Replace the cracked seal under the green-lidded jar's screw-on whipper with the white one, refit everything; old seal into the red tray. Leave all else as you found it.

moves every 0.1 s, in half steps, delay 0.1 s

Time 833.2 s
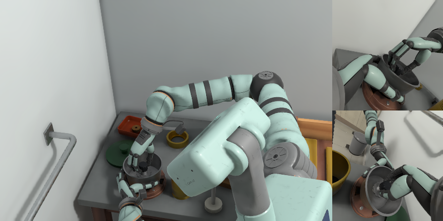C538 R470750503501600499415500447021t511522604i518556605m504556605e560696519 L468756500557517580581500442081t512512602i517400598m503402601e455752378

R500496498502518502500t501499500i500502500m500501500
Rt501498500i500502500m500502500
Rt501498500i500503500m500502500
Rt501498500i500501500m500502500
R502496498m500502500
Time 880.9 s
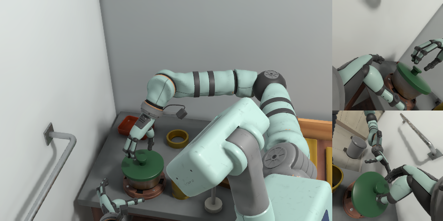C538 R469733503496600498424495435044t513510604i518566605m504567605e560694519 L455753481557518580582500442081t512525595i518396595m504396596e441748358

R500446498 L488494480
R500464498t500501500
R500482498
L502496498
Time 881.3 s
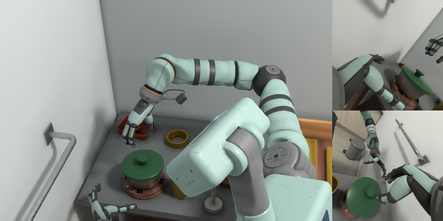C538 R469723504496600498424495435043t513511604i518566605m503567605e559692519 L452752478557517580581500442081t512525595i518396595m504396596e440747356

hold
hold
hold
hold
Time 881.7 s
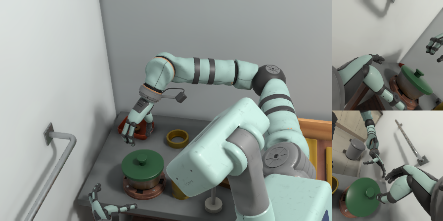C538 R469723503496600498424495435042t513512604i518566605m503567605e559692519 L453752478557517580581500442081t512525595i518396595m504396596e440747356

hold
R500498498
hold
hold
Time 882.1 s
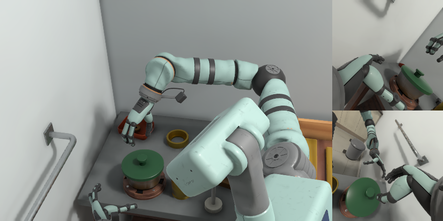C538 R469723504496600498424495435042t513512604i518566605m503567605e559692519 L453752478557517580581500442081t512525595i518396595m504396596e440747356

hold
hold
hold
hold
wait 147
done
